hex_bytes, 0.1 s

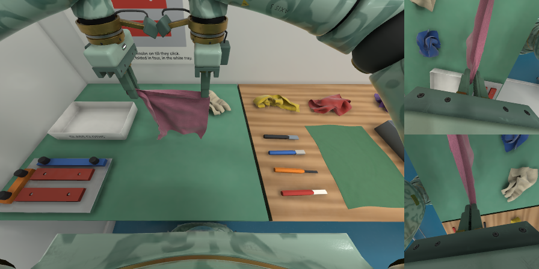R 7 225 296, -2 100 -1, -1 1 100, 2. L -179 226 296, 0 100 0, -1 0 -100, 10. Base. Head 0 55. Camera 1291, 0 82 57, 100 0 0

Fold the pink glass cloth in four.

800800800800800800F56800800800800800800EF5800800800800800
